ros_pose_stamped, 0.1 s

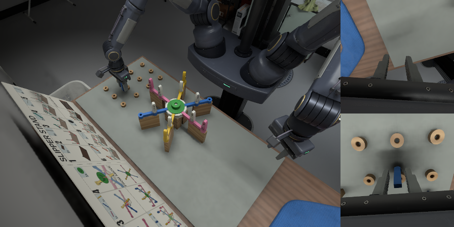R 500 -333 50, 0 0 -100, 0 -100 0, 32. L 396 378 210, 0 0 -100, -40 -92 0, 32. Base. Camera 814 332 817, -39 -41 -83, -70 71 -2
right_pose: {position: {x: 0.5005, y: -0.3325, z: 0.0497}, orientation: {x: 1.000, y: 0.001, z: -0.001, w: 0.001}}
right_gripper: {position: 0.0319}
left_pose: {position: {x: 0.3955, y: 0.3783, z: 0.2097}, orientation: {x: 0.979, y: -0.206, z: 0.001, w: 0.001}}
left_gripper: {position: 0.0324}
base: {forward: 0.0000, left: 0.0000, turn_left: 0.000}

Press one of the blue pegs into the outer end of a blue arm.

right_pose: {position: {x: 0.4999, y: -0.3328, z: 0.0410}, orientation: {x: 1.000, y: -0.003, z: 0.004, w: 0.000}}
left_pose: {position: {x: 0.3953, y: 0.3781, z: 0.2095}, orientation: {x: 0.979, y: -0.206, z: 0.001, w: 0.001}}
